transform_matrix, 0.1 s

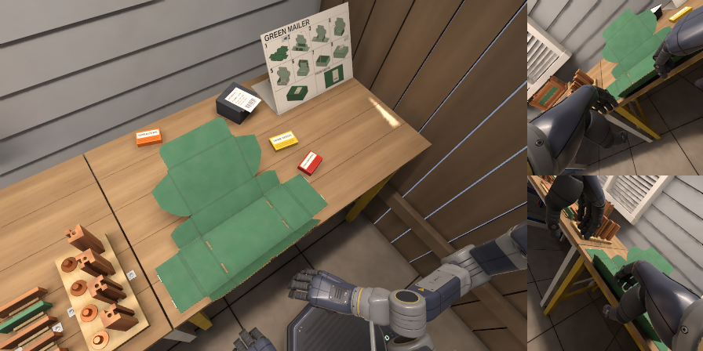R 307 147 122, 30 16 -94, 83 44 34, 47, tips 15 16 124, 21 78 125, 4 78 125, -12 78 122, -28 80 109. L 297 301 150, 17 -2 -98, -98 7 -18, 52, tips 15 -13 124, 21 -81 125, 4 -81 125, -12 -81 122, -27 -83 109. Base. Camera 330 335 896, 33 -39 -86, -67 -74 7
right matrix: -0.465 0.832 0.303 0.307 0.885 0.435 0.164 0.147 0.004 0.345 -0.939 0.122; gripper: 0.047; thumb: 0.015 0.016 0.124; index: 0.021 0.078 0.125; middle: 0.004 0.078 0.125; ring: -0.012 0.078 0.122; little: -0.028 0.080 0.109
left matrix: -0.069 -0.982 0.174 0.297 -0.998 0.067 -0.016 0.301 0.004 -0.175 -0.985 0.150; gripper: 0.052; thumb: 0.015 -0.013 0.124; index: 0.021 -0.081 0.125; middle: 0.004 -0.081 0.125; ring: -0.012 -0.081 0.122; little: -0.027 -0.083 0.109
base: 0.000 0.000 0.000

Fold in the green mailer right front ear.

right matrix: -0.465 0.831 0.304 0.307 0.885 0.436 0.162 0.146 0.003 0.345 -0.939 0.099; ring: -0.012 0.079 0.122
left matrix: -0.070 -0.982 0.174 0.297 -0.998 0.068 -0.016 0.301 0.004 -0.175 -0.985 0.126; thumb: 0.015 -0.014 0.124; middle: 0.004 -0.080 0.125; ring: -0.013 -0.080 0.122
